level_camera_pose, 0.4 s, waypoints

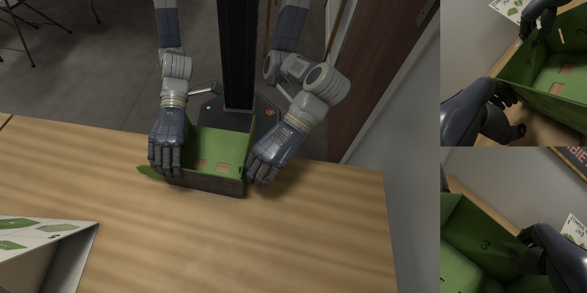R -136 522 291, -4 87 -48, -8 -49 -87, 0, tips 17 59 117, 20 74 124, 4 68 126, -13 67 122, -29 72 110. L 55 541 288, -19 97 -16, 72 24 65, 39, tips 16 -20 124, 20 -73 125, 4 -75 125, -12 -75 122, -27 -76 109. Base. Camera 601, -6 83 55, 100 7 0
R466630323496587452492451413000t500500500i500500500m500500500r500500500l500500500 L514635322481597484572524565039t500500500i500500500m500500500r500500500l500500500 B500500500

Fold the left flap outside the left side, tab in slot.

R466631322495588453492453412005t500495501i500504500m500505500r500505500l500504500 L516626319483597484570524567033t499498500i501500500m500502500r500502500l500502500 B500500499
